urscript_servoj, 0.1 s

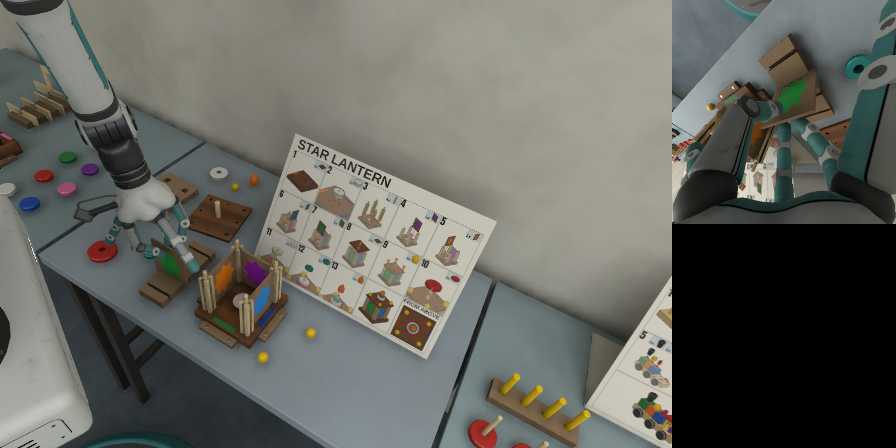R joints -50 35 127 -33 30 55, 348 239 105, 12 -27 -96, 90 43 0, 16, tips 0 -16 147, 113 -37 129, 9 13 147, -9 13 147, -112 -36 129. Torso joints 784. Base. Camera 214 -346 755, 50 51 -70, 79 -59 13
servoj([-0.8701, 0.6110, 2.2131, -0.5721, 0.5153, 0.9539])
rq_move(229)
set_thumb([0.000, -0.016, 0.147])
set_index([0.113, -0.037, 0.129])
set_middle([0.009, 0.013, 0.147])
set_ring([-0.009, 0.013, 0.147])
set_little([-0.112, -0.036, 0.129])
set_torso([0.784])
set_base([0.000, 0.000, 0.0000])

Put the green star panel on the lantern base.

servoj([-0.8699, 0.6120, 2.2137, -0.5738, 0.5129, 0.9553])
rq_move(234)
set_thumb([0.000, -0.014, 0.147])
set_index([0.113, -0.037, 0.128])
set_middle([0.008, 0.011, 0.147])
set_ring([-0.008, 0.011, 0.147])
set_little([-0.113, -0.036, 0.129])
